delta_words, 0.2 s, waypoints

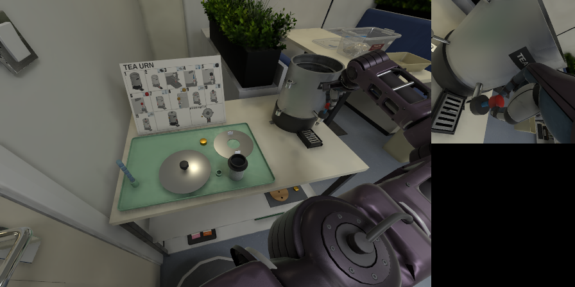R 418 345 508, 24 97 -2, 13 -1 99, 8, tips 12 25 105, 13 54 105, 6 37 52, -9 35 47, -18 35 43. Base. Head -37 48. Camera 532, 0 74 67, 100 0 0

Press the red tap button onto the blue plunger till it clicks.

R left 1 down 4 close 8t501509498i501492498m500500500r500500500l500500500 B500500500 E501500
